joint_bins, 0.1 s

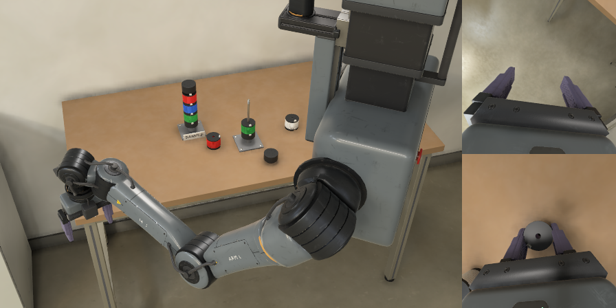R joints 33 69 -110 43 -14 1 -3, 193 -839 846, 2 -45 -89, -100 -5 0, 49. L joints 38 -4 -17 72 30 -108 133, 620 139 1094, 6 -5 -100, -56 -83 0, 94. Torso joints 614. Base. Camera -82 923 2198, 28 -70 -66, -93 -37 -1

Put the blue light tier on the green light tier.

131 132 128 134 126 126 126 106 128 128 128 128 128 128 128 255 128 128 128 128
